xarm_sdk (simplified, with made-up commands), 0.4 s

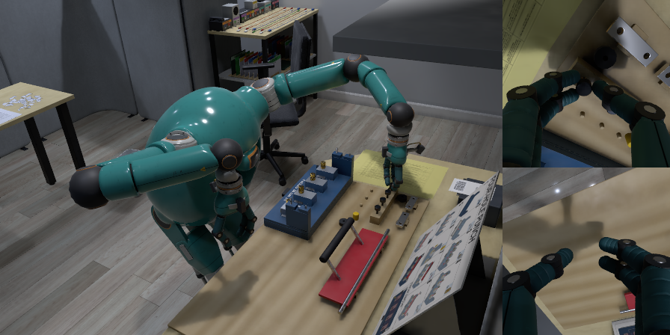R 349 -344 144, -1 -1 -100, 30 95 -1, 28, tips 0 -23 145, 12 22 146, -12 21 146. L 579 178 61, 0 -1 -100, 56 -83 1, 13, tips 0 15 146, 12 -15 147, -12 -15 146. Base. Camera 886 -1003 852, -50 70 -52, 84 54 -7
right.set_servo_cartesian([349.3, -344.5, 143.8, -179.6, -0.3, 162.4])
right.set_gripper_position(187)
right.move_thumb(0.0, -23.3, 145.4)
right.move_index(11.5, 21.7, 146.2)
right.move_middle(-11.5, 21.4, 146.2)
left.set_servo_cartesian([578.6, 178.0, 61.1, 179.6, 0.0, 34.1])
left.set_gripper_position(87)
left.move_thumb(0.0, 15.1, 145.7)
left.move_index(11.5, -14.7, 146.6)
left.move_middle(-11.5, -15.1, 146.5)
base.move(0.0, 0.0, 0.0)

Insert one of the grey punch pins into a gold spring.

right.set_gripper_position(191)
right.move_thumb(0.0, -23.4, 145.4)
right.move_index(11.5, 21.8, 146.1)
right.move_middle(-11.5, 21.5, 146.2)
left.set_servo_cartesian([578.8, 178.0, 60.9, 179.6, 0.0, 34.1])
left.set_gripper_position(0)
left.move_thumb(0.0, 9.0, 144.1)
left.move_index(11.5, -9.8, 146.6)
left.move_middle(-11.5, -11.2, 146.6)
